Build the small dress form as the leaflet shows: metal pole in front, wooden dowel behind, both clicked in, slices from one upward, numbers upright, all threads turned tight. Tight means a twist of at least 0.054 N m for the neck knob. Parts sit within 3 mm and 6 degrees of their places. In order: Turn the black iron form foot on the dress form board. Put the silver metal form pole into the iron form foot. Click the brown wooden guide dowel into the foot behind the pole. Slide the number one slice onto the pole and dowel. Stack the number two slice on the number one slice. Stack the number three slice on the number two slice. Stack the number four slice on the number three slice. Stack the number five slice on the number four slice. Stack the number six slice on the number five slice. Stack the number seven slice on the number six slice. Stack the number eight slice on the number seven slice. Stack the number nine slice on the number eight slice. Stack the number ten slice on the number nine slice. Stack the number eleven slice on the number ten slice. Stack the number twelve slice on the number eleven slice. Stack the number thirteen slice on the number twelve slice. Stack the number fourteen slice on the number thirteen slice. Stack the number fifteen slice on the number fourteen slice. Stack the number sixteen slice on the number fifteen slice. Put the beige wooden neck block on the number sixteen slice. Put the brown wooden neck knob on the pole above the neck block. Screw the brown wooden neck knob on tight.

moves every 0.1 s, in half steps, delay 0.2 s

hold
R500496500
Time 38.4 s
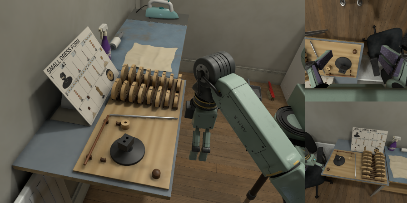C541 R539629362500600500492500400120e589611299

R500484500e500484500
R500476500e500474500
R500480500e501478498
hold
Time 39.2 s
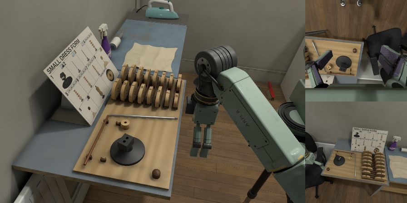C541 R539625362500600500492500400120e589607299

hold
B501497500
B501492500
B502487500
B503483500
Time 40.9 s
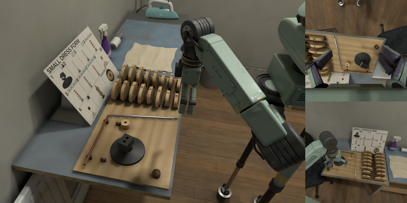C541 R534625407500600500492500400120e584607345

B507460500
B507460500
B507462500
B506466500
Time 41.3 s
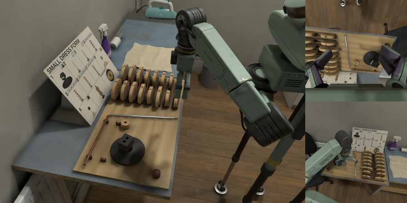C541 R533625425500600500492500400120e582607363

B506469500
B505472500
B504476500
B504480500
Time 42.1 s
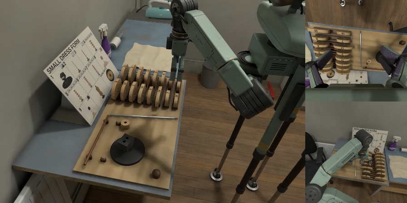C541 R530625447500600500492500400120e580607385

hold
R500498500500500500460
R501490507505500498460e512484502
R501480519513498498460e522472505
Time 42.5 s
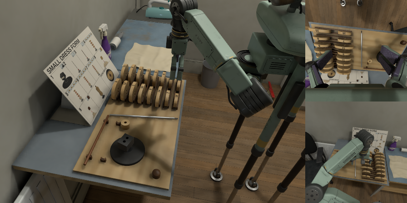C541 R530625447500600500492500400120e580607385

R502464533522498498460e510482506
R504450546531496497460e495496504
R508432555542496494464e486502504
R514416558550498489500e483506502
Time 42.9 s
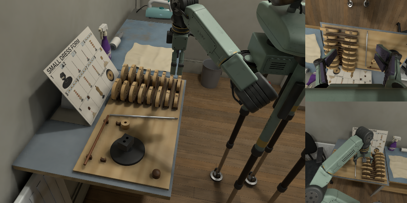C541 R531618454502599516494516401093e582603387

R522404551554500482500e480508503
R528402541554502477500e469522503
R532400525551506474500
R538398510550512468500
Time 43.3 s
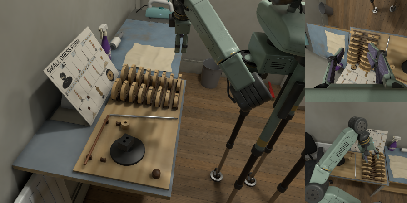C541 R536597466513585551499552415066e577605387

R542402494546516466500
R544404479544522465500e473522503
R545410461540526465500e476522503
R546416446537530466500e473526503
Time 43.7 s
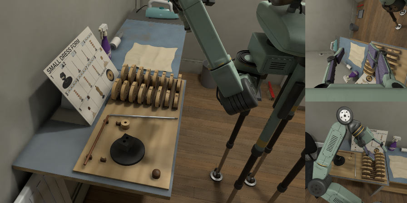C541 R545575465538556574506578438066e571610388

R545424427535538467500e469528506
R543436414528542470500e467528509
R539448401524546474500e464530512
R538460391522550478500e448544519
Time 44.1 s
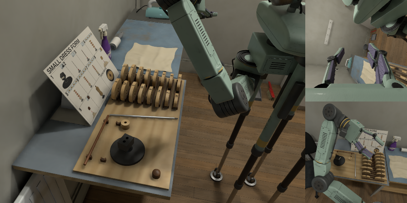C541 R555558449567525570513589456066e565615390

R535476380519554486500e421560539
R528492376517554491500e415562551
R518508377511554497500e416556565
R514522375510554503500e424542567
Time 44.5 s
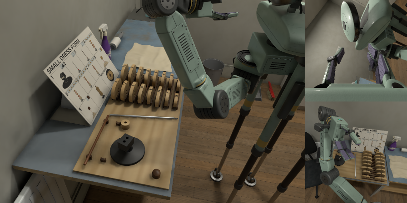C541 R562552424590508543509593465066e551626397

R504538378510552510500e434532569
R496550383510550515500e445526566
R488562390507548520500e450520569
R480570395507546524500e450506577
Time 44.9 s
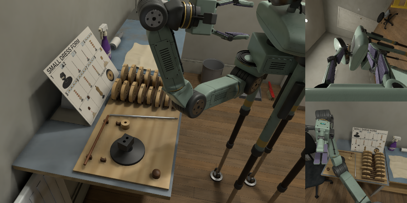C541 R564559397599512507490595472066e537633411

R468580405510542528500e452496586
R460588416510540531500e457490593
R451594427510538535500e464478594
R443598438511534538500e473468595
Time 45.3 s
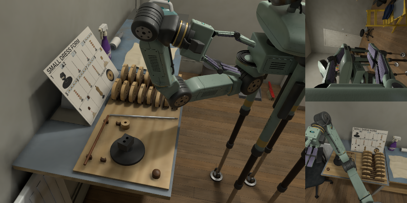C541 R558575376592532479465592485066e528633428

R436598451512530536500e481460592
R429600463514528537500e489456585
R423600478515526538500e496454573
R419600489517524539500e500464557
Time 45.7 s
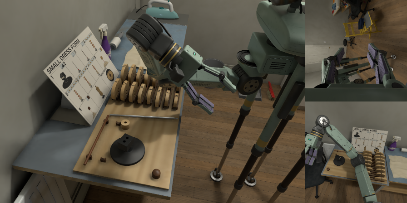C541 R544597364574557465440580504066e523625446

R417596502518520537500e502474547
R414594514520516538500e503470543
R413586525521514537500e505476537
R412584536523514536500
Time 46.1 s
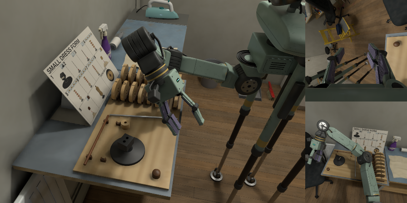C541 R526618364549580465422558523066e524618457

R414576544523510533500
R417570550524508531500
R421562556525508530500
R428554559522506526500
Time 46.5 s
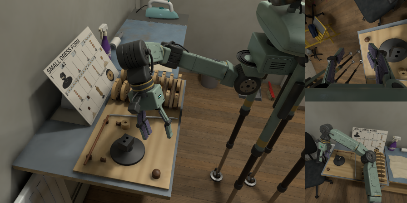C541 R506636374525594477413532538066e524616463

R432550561523506524500
R434552562522504522500
R444562551520504518500
R462570536514502512500
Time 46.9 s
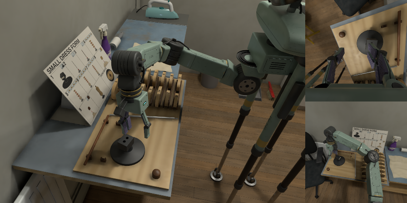C541 R491648387507600493411509545066e524616468

R480568519507500508500
R494560506
R499548502
R500534500
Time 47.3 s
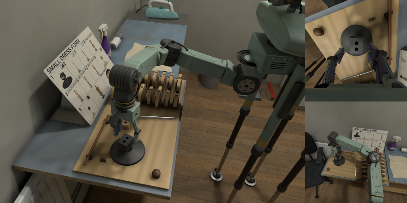C541 R486662392500600500411500546066e523621472

R500518500
hold
hold
R501500498500502500460
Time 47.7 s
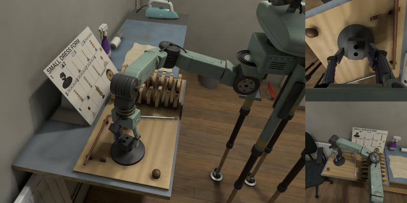C541 R485667392500600500411500546066e523623473

R501500498500500500460
R500500500500500500460
R500500500500500500460
R500500500500500500460
R500500500500500500460
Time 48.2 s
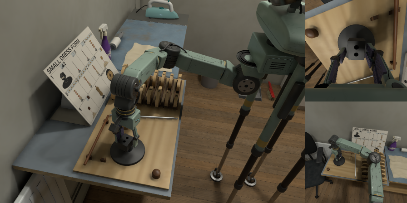C541 R486667392500600500412500547047e523623473

R500500500500500500490
R500500500500500500490
R500498500500500500490
R500492500
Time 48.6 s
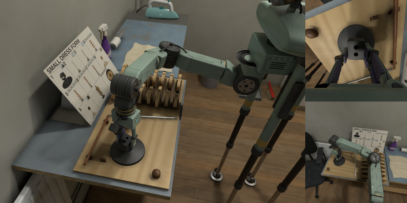C541 R485667392500600500412500547040e523623473

R500488500500502500500
R500486500500514500500
R500486500500530500500
R502486501500554500500
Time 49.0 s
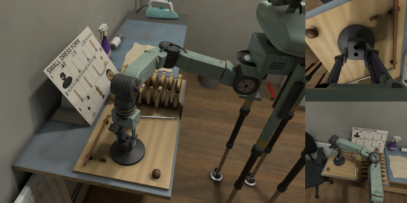C541 R485667392500600500413500548040e523622473

R502486501500576500500
R503486499500584500500
R503486502500582500500
R502486501500582500500e503490499
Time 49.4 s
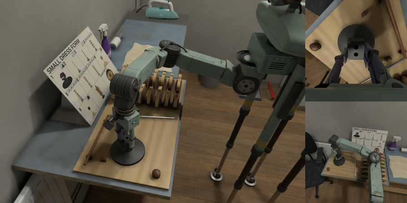C541 R485667392500600500443500582040e524620473

R502486501500582500500
R500488500500562500500
R503488502500540500500
R503494502500520500500
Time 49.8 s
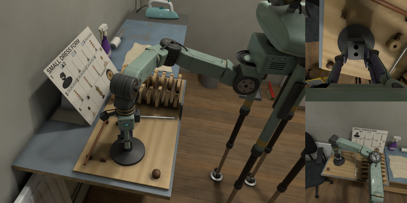C541 R485667392500600500500500600040e524619473

R503498499500506500518
R503500499
hold
hold
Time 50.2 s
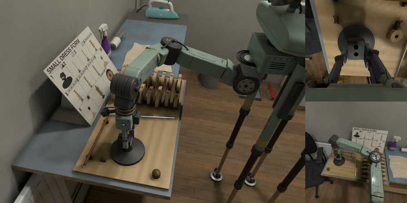C541 R485667392500600500513500599043e524618473

hold
hold
hold
hold
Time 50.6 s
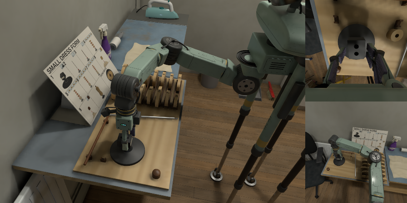C541 R486667392500600500513500599058e524618473

R500484500
R499462502500498500472
R500440504500492500500
R501434510500484500500
R504452518500468500500
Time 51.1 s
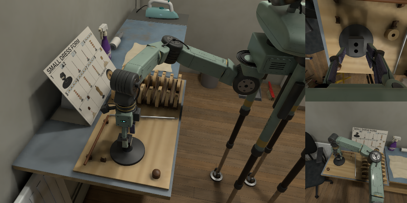C541 R485659393500600500511500599053e525615472

R501476528500452500500
R502490533500444500500
R502496533501442498500
R502496533501440498500
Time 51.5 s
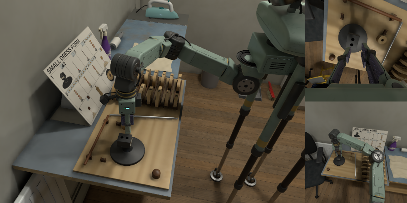C541 R486652398500600500478500598030e526613476

R502500533500440500500
R504504534500442500500
R503506531500442500500
R502506529500440500500e508496527
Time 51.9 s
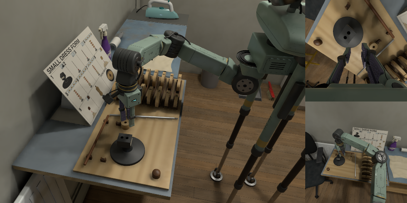C541 R487652406500600500437500578030e527615483

R502508529500440500500e510494528
R503510527500442500500
R502512529501440498500
R502510529501442498500e509500525
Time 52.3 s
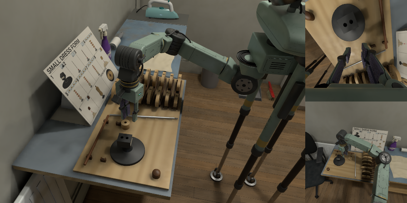C541 R488654413500600500407500537030e528616489

R503510527500442500500e514488528
R503508527500440500500
R502510529500440500500
R502510529500442500500
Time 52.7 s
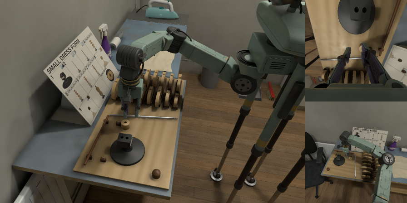C541 R488656418500600500400500498030e530616495

R502508529500440500500e511500525
R502506529500442500500e516488525
R502506529500442500500e512498523
R502508529500440500500
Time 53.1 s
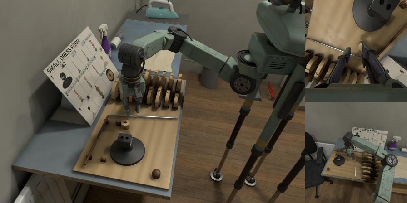C541 R489658424500600500411500454030e533617501

R502508529500440500500
R502506529500442500500e515490522
R502506529502440501500e517486523
R502504529502442501500e510504519
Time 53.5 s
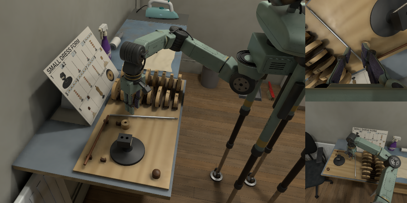C541 R489660431500600500441500419030e536618506

R502506529501442498500e507516520
R503508527501446498500e510508519
R501512523500454500500e518490521
R501538514500468500500e513500518
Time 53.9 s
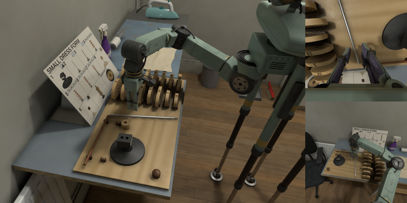C541 R490661437500600500480500402030e538619511

R502564508500482500500
R500570504
R499558502500498500500
R500544500
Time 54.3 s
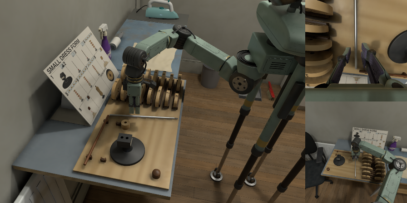C541 R490673439500600500497500400030e539623514

R500532500
R500518500
hold
hold
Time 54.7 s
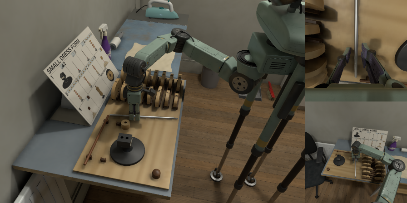C541 R490680439500600500497500400030e539626515

hold
hold
R500500500500500500470
hold
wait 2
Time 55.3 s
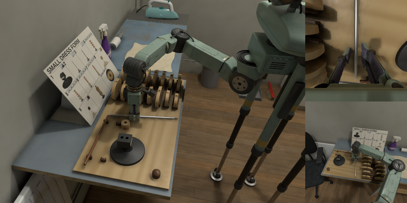C541 R490680439500600500497500400024e539626515

hold
hold
hold
hold
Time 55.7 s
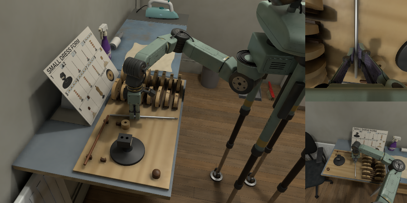C541 R490680439500600500497500400010e539626515

R500490500
R500474500
R501454498499506502500
R501436494499514506500
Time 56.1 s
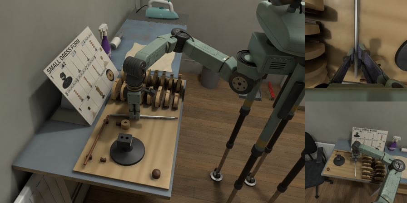C541 R490678439500600500497500400009e539625515

R502432488498524512500
R504446481496538519500
R504460477495548522500
R504464472491550525500
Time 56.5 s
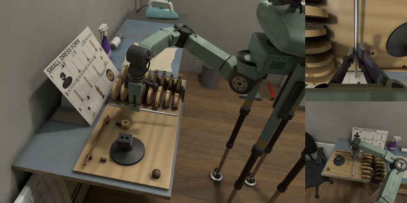C541 R490665437490600499478497402009e541617515

R505464471488550525500
R504464472485550526500e500494496
R502466471484550525500e494504494
R502470471481552526500e500486491
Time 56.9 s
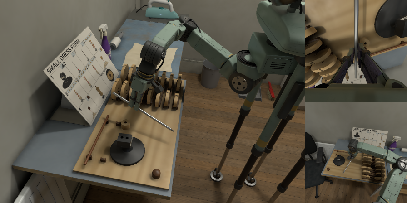C541 R491656430468595499441479422009e543611514

R503468470479550525500e495492488
R503468470475546525500e486510488
R500472470472546526500e489502487
R501474473472546526500e495486484
